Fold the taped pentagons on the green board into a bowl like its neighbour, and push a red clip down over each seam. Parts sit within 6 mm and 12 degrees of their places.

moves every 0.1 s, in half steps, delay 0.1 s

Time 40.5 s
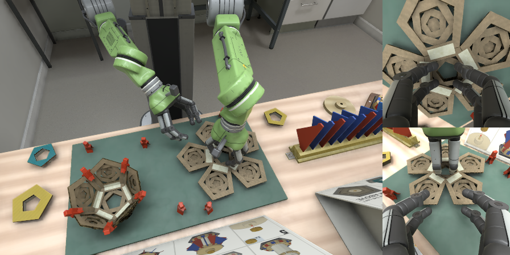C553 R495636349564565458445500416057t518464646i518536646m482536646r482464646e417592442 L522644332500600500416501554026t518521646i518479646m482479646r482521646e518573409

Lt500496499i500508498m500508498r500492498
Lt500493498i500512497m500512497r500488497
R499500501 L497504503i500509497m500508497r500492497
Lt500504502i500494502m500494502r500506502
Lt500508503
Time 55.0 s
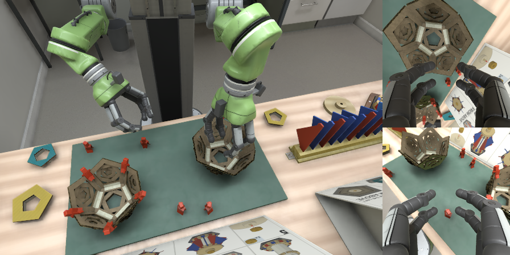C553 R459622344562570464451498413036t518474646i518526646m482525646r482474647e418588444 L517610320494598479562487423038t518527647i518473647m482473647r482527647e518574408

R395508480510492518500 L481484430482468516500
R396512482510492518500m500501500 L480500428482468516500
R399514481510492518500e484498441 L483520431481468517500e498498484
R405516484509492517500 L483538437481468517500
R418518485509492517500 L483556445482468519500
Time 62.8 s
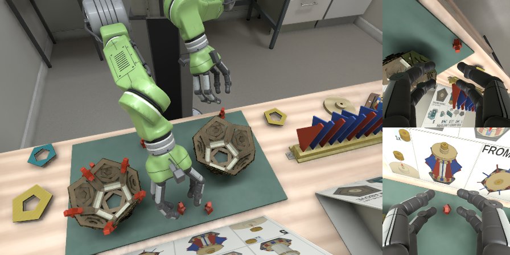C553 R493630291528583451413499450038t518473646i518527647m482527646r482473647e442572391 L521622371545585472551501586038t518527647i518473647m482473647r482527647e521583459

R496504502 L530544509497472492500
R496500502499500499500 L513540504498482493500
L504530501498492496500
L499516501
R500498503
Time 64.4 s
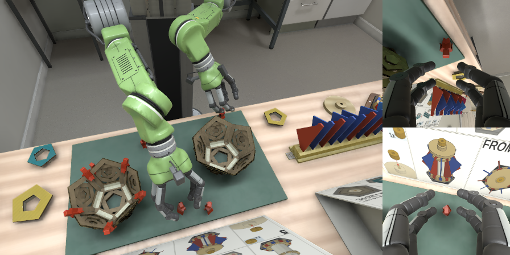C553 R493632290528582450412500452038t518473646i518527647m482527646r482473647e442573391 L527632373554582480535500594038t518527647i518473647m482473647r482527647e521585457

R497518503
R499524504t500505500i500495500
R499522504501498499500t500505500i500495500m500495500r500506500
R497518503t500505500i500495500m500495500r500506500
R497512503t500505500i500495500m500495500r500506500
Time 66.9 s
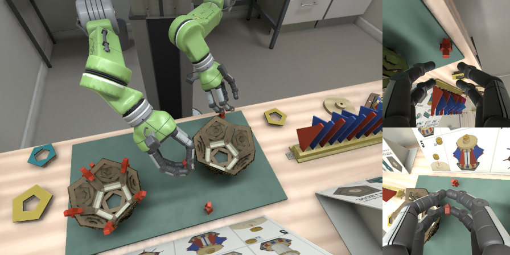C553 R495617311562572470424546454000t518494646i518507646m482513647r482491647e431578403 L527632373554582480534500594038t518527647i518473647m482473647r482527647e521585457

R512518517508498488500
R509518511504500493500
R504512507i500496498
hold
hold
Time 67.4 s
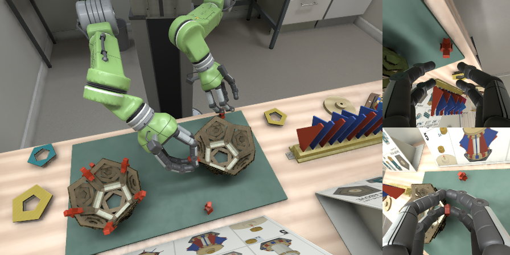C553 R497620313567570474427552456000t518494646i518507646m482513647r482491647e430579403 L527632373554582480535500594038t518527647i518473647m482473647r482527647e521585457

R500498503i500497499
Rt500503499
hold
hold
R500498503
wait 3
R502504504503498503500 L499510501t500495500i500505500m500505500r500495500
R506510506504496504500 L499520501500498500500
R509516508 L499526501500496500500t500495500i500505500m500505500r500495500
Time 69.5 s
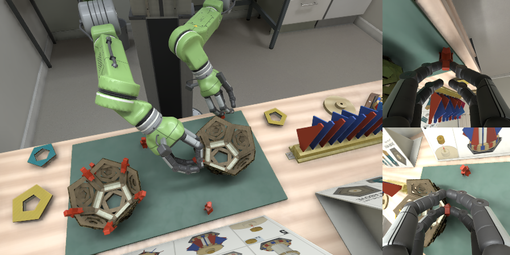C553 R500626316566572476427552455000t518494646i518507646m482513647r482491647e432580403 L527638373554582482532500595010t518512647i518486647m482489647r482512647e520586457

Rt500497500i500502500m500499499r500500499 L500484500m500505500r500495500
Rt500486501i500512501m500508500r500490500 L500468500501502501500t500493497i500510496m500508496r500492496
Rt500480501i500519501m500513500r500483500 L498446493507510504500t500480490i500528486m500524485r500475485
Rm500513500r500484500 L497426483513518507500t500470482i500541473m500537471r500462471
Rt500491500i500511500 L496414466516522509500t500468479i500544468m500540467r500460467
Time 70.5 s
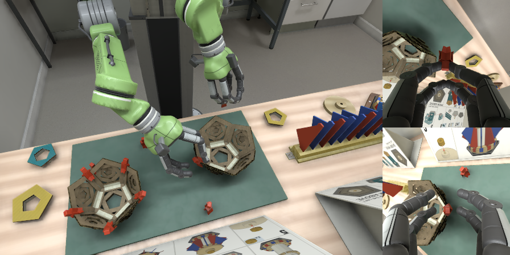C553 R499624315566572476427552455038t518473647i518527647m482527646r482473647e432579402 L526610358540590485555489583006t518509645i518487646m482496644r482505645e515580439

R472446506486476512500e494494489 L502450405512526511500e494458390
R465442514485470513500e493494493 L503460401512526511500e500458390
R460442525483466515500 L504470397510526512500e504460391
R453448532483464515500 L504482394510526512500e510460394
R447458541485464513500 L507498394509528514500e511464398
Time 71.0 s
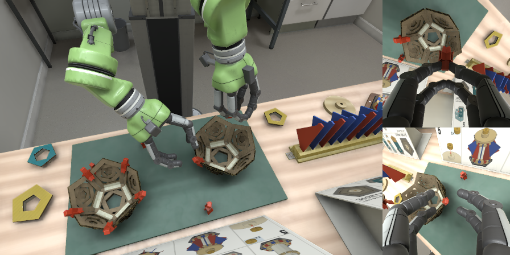C553 R490609318562576482436536432038t518473647i518527647m482527646r482473647e429577402 L526598330526596489576487564006t518509645i518487646m482496644r482505645e514567405

R446470545485464513500 L509512395506528514500
R446488551488464513500 L509530401506530514500
R445500552486464512500 L509542406506530514500
R446520554486464512500 L509558426505528513500
R450534552486462512500 L507566449502526513500
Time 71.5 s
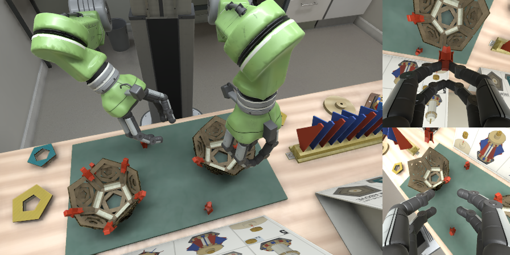C553 R477604328559580489455521413038t518473647i518527647m482527646r482473647e425578407 L528603306513599493589492544006t518509645i518487646m482496644r482505645e518559386

R457548548488462510500 L502570477500524511500
R462558543489462509500 L499566499499520510500
R468568536489464509500 L498554514500514506500
R474572530489464509500 L498536517500508503500
R482566522490468507500 L497518511
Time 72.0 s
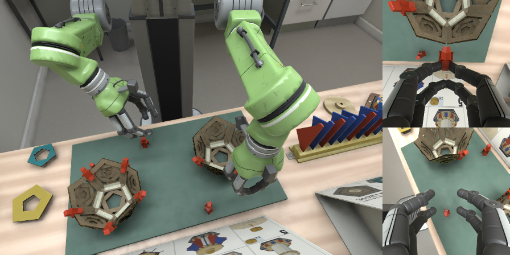C553 R466618339554584498485507401038t518473647i518527647m482527646r482473647e422583415 L529619299502600494597499526006t518509645i518487646m482496644r482505645e522559380

R490556513492474506500
R496542507493482504500
R497530506496490502500
R500514503
L499498504
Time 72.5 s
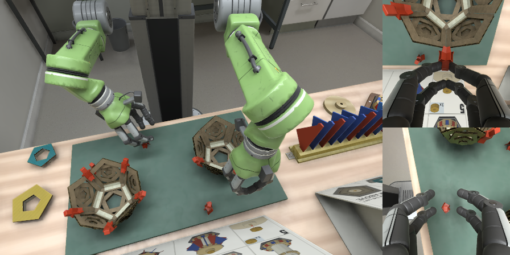C553 R463631342550587503505500400038t518473647i518527647m482527646r482473647e421586417 L528622300502600494597500525006t518509645i518487646m482496644r482505645e522560381

hold
hold
R499500501
hold
hold
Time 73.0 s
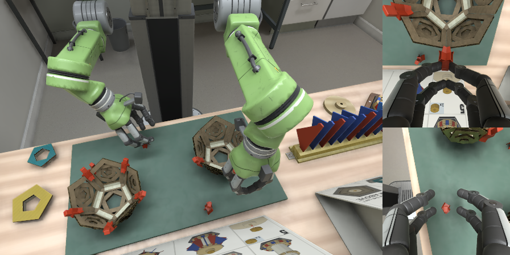C553 R463632343550587503505500400038t518473647i518527647m482527646r482473647e421586417 L528622300502600494597500525006t518509645i518487646m482496644r482505645e521561382

R500498503 L499498504
hold
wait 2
R500508503t500505500i500495500m500495500r500505500 L499504507494500503500
R502518504 L499512513489498506500
R500524506500502500500t500505500i500495500r500505500 L500518517490498505500
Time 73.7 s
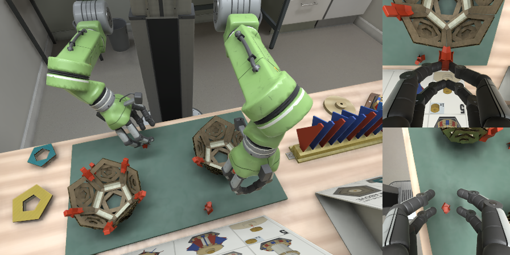C553 R463633343550587503505500400037t518474647i518526647m482526646r482474647e421586417 L528622301501600493597501525006t518509645i518487646m482496644r482505645e522562383

R500524506t500505500i500495500m500495500r500505500 L499516516
R500518503t500505500i500495500m500495500r500505500 L498516514
R500512500t500505500i500495500m500495500r500505500 L496514513
R499504501t500505500i500495500m500495500r500506500 L497512509
Rt500505500i500495500m500495500r500505500 L497506506
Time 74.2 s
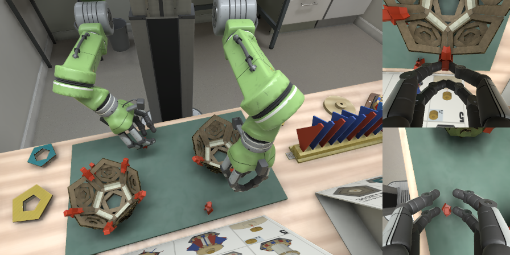C553 R464638343550587502505500400020t518483647i518519647m482519646r482481647e421587418 L528627304499599489597504525006t518509645i518487646m482496644r482505645e522568388

Rt500505500i500495500m500495500r500506500
Rt500505500i500495500m500495500r500506500
Rt500505500i500495500m500495500r500506500
Rt500505500i500495500m500495500r500506500 Lt501471481i499545467
Rt500505500i500494500m500500499r500501500 Lt501477487i499536478m500531479r500469479
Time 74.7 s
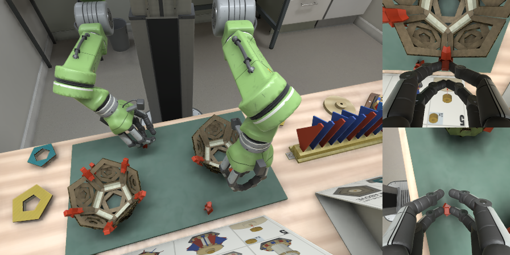C553 R464638343550587502504500400004t518491647i518511647m482512647r482489647e421587418 L528628304499599489597504525006t518509645i518487646m482496644r482505645e521568389

R499486501t500504500i500494500m500500499r500500499 Lt500492496i500514494m500512494r500488494
R500472503499498501500t500503498i500495497m500492497r500509496 Lt499500500i500500501m500500501r500500501
R503456506494490497500t500513492i500481489m500477490r500524488 Lt499501500i500499500m500499500r500501500
R507446507491480495500t500508495i500489493m500485494r500516493 Lt500501500i500498500m500499500r500501500
R516436509487472493500t500502499i500497499m500493498r500507498 Lt500502499i500499499m500499499r500501499
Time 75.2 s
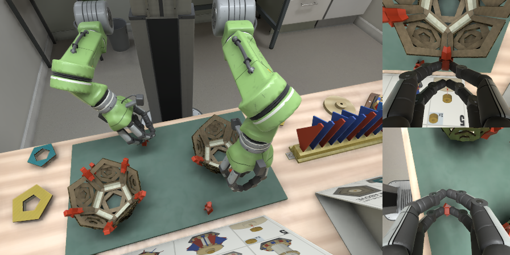C553 R464633343550586502507498400000t518495646i518506646m482512646r482491647e421587418 L528628304499599489597504525010t518511646i518485647m482493646r482507646e521568389

R524432512486470492500t500501500i500498499 Lt500505500i500495500m500493500r500507500
R536436517484468491500t500501499 L501486496t500512500i500489499m500485500r500514500
R546442519484468491500r500508497 L504474487t500513501i500487500m500482501r500517501
R553454520483468489500 L502464483494506500500i500492500r500514501
R557464521483468489500 L498460484487514502500i500497501m500492501
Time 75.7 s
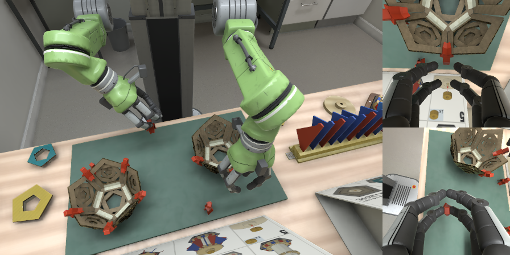C553 R473616347556583505535482408000t518494646i518507646m482512647r482490647e423583417 L528624302499599488597504525034t518524646i518474646m482478646r482521646e522566387

R561476522481470491500 L488454483480520503500
R564486522481470491500 L474450481476524502500
R564500520481470491500 L460460481475526501500
R561510517481470488500 L449474479475526501500
R556520514481472488500 L444500480475526501500
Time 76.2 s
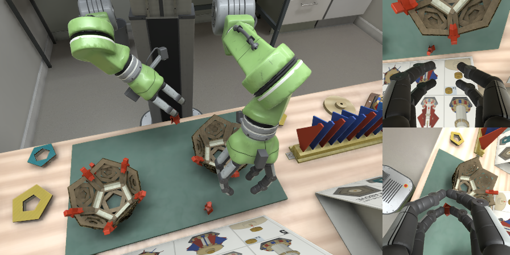C553 R490612352561579508556464425000t518494646i518507646m482512647r482490647e427584417 L522614297494595471600508504038t518526647i518473647m482474647r482526647e520569391

R547528511483474489500 L446522482473526499500
R534528508484478491500 L452548487472526498500
R521526504487484493500 L463558490470524497500
R513522501490490496500 L476562494474522495500
R507518498494494497500 L487556499479518496500
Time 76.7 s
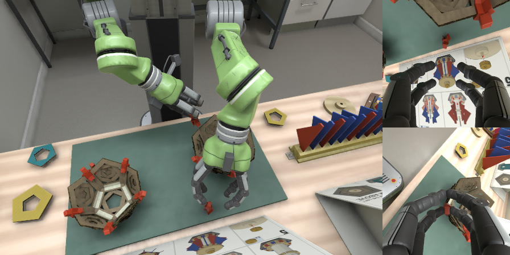C553 R499618354565575510565451442000t518494646i518507646m482512647r482490647e428586417 L510621292487587453598505482038t518526647i518473647m482474647r482526647e517577398

R504510498 L496544502486512498500
Ri500497499 L499532501492506500500
R499498501 L499514501
hold
hold
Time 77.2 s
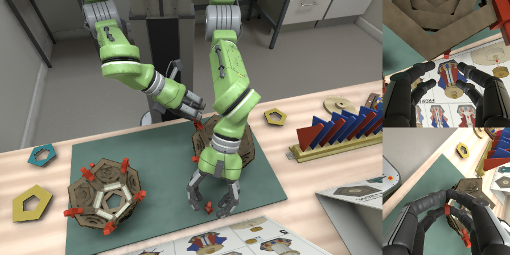C553 R500621353566575510566449445000t518494646i518507646m482512647r482490647e428587417 L509632291483582445596501472038t518526647i518473647m482474647r482526647e517582403

hold
R497500506497500503500 L500510500503498497500t501497500i500504500m500503500r500497500
R495500509496500507500 L499520499510498495500t501495500i500506500m500505500r500495500
R496504504 L499526499513500495500t500495500
R501508499 L500524500510500495500t500495500i500506500m500505500r500495500
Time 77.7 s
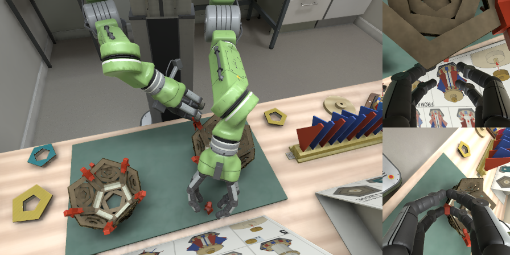C553 R500621354563577508568450446000t518494646i518507646m482512647r482490647e428587418 L508634291485584448596500473030t519523647i518477647m482477647r482523647e517580400

R506516497 L500520500506500497500t500495500i500506500m500505500r500495500
R507518496 L500510500t500495500i500506500m500505500r500495500
R507518496497500500500 L500504503t500495500i500506500m500505500r500495500
R507514498 Lt500495500i500506500m500505500r500495500
R504510498 Lt500495500i500506500m500505500r500495500
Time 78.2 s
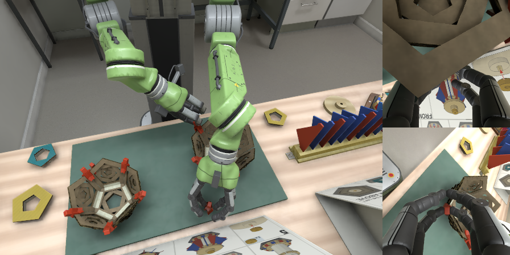C553 R501625352563577508568450446000t518494646i518507646m482512647r482490647e429587417 L509638290487586451596500473016t519516647i518484647m482483647r482517647e517579398

R503506500 Lt500495500i500506500m500505500r500495500
Lt500495500i500506500m500505500r500495500
Lt500500499i500501499m500505500r500495500
Lm500505500r500495500
Lm500505500r500495500
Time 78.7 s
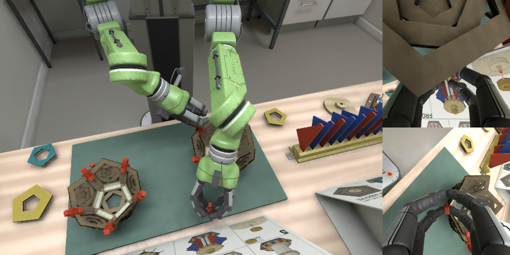C553 R502627352563577508568450446000t518494646i518507646m482512647r482490647e429588417 L509638290487586451596500473008t519512647i518488648m482490647r482510647e517579398

Rm500493498 L500496503t500499500i500503499m500501500r500499500
Rt500497500i500502499m500498498r500502498 L500484503t500487495i500520491m500517491r500483491
Rt500487501i500512500m500508499r500491499 L502468504500498503500t500475487i500536478m500532478r500468478
R499500501t500481501i500519501m500514499r500484499 L509446508502496507500t500468479i500544466m500541466r500459466
Rt500483501i500518501m500515500r500483500 L520428516502494513500i500543467m500540468r500460468
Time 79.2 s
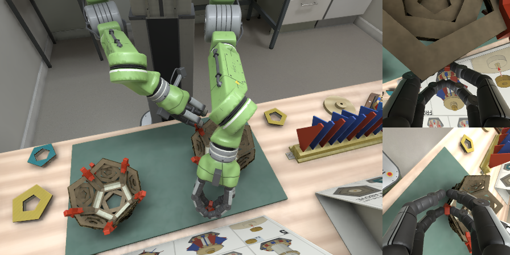C553 R502627352563577508568450446011t518486646i518512646m482515646r482487646e429588417 L509634291486586451597501474003t519511646i518491646m482495645r482505645e517579399

Rm500510501r500489500 L536418526500494517500t500469480
R500496503 L549416535500494517500
R496486507m500501500 L558418541502494518500
R486474512 L565422545502494518500
R472466518494502506500 L569428549502494518500
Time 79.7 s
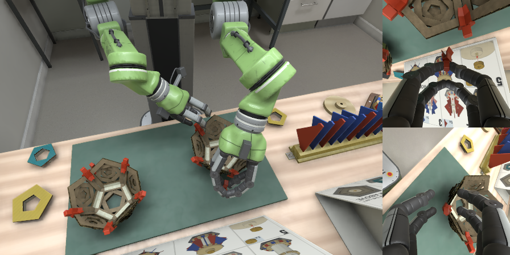C553 R502626352563577508568450446039t518473647i518527646m482527647r482473646e429588417 L518616297478584451597513479003t519510645i518491646m482495645r482505645e522579403

R460466522489504514500e492498514 L574436553503494517500e537498513
R438476527484504520500 L578446557505492518500
R417488529481504526500 L581458560505492518500
R402500525480506527500 L581474563505494518500
R396508520480506530500 L577492564505494518500
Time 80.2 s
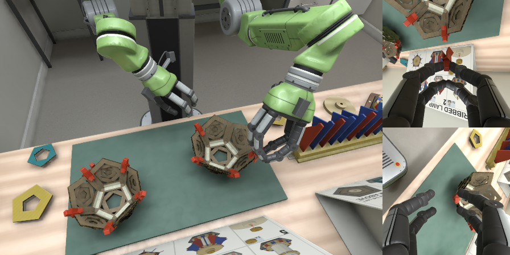C553 R486620358550586495574454450039t518473647i518527646m482527646r482473646e423589430 L540600312467581451594531487003t519510645i518491646m482495645r482505645e533578410

R393516514480506530500 L565514559505494518500
R393522506480506530500 L549532552505494515500
R394528499481506532500 L529552542505496515500
R395530491481506532500 L509564534505496513500
R396532482480506533500 L492568523505496513500
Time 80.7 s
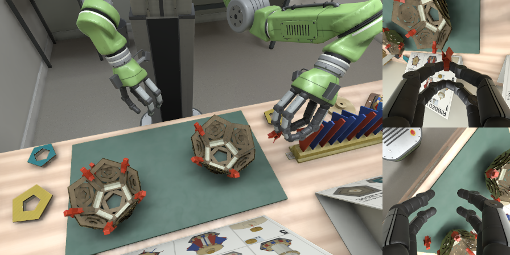C553 R458625359526594477581466453039t518473647i518527646m482527646r482473646e417590444 L553607326457576452589545492003t519510645i518491646m482495645r482505645e537581418

R399534470480506533500 L482562516503496511500
R410532456480506533500 L480548509503496508500
R422532443480506536500 L482532505
R443528429480506536500
R463524420480506536500 L496504502
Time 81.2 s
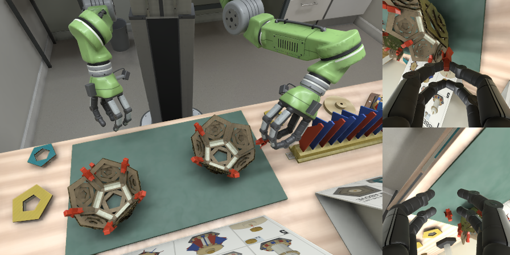C553 R435633348498592461587482453039t518473647i518527646m482527646r482473646e417593444 L549620328453575453586552496003t519510645i518491646m482495645r482505645e535584421

R484516421481506532500
R498510432484506529500
R506506450486504523500
R509506467491502519500
R507508484493502513500
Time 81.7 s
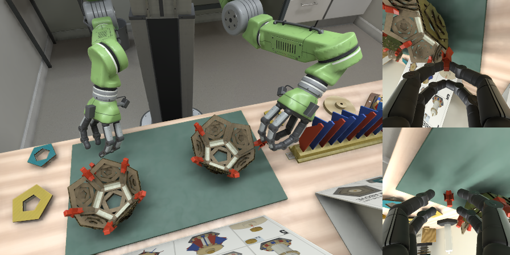C553 R432636331475583450587496451039t518473647i518527646m482527646r482473646e420594434 L549621328453575453586551496003t519510645i518491646m482495645r482505645e535584421

R503510494
hold
hold
hold
R499500501
R497502500t500503500i500498500m500498500r500502500 L499500501
